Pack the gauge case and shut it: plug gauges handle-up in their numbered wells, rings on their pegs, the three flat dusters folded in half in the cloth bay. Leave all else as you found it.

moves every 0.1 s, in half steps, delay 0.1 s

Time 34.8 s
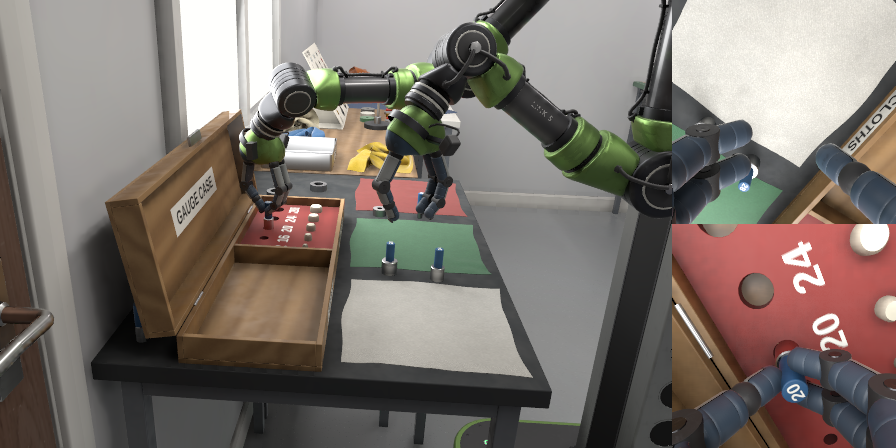C521 R469599524506600498592494461003t500491645i512511646m488512646e562534551 L531575460500600500411501455039t500529646i512472647m488472647e622561465

R502510501
R502508501
R502508501
R502506501
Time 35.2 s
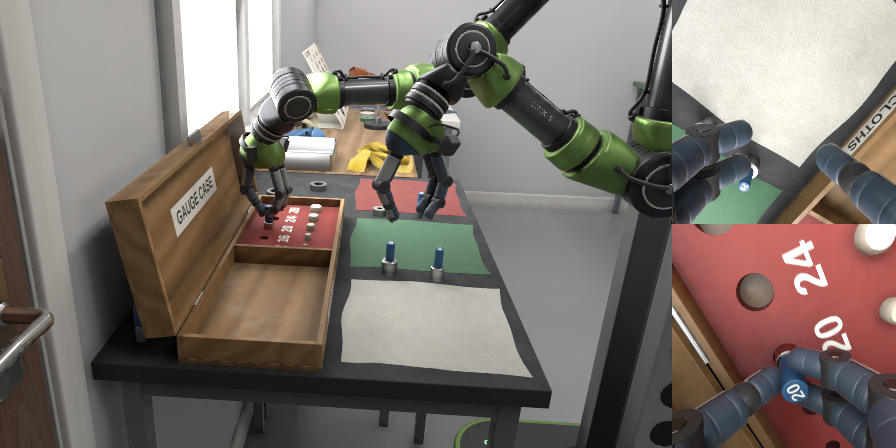C521 R469601524506600498592494461003t500491645i512511646m488512646e562533550 L531575460500600500411501455039t500529646i512472647m488472647e622561465

hold
hold
hold
Rt500507497i500494497m500492496
Rt500502499i500498499m500497499
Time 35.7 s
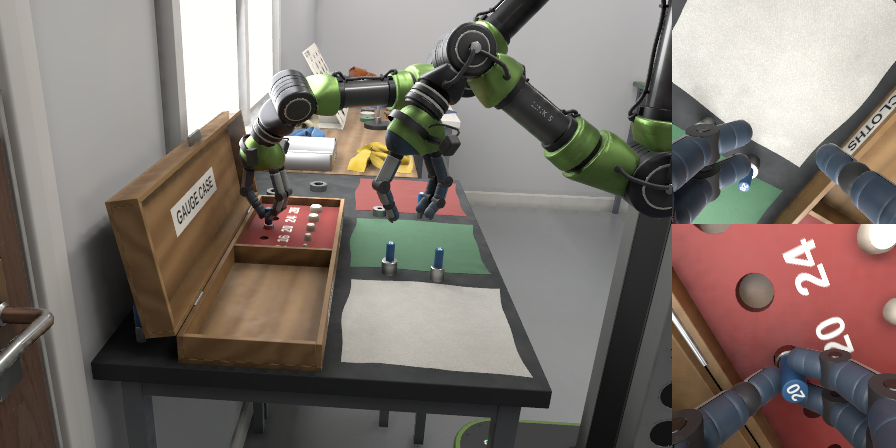C521 R469601524506600498592494461003t500491645i512511646m488512646e562533550 L531575460500600500411501455039t500529646i512472647m488472647e622561465

Rt500499500i500501500m500501500
Rt500498500i500502500m500502500
Rt500497500i500503500m500504500
Rt500496500i500504500m500504500
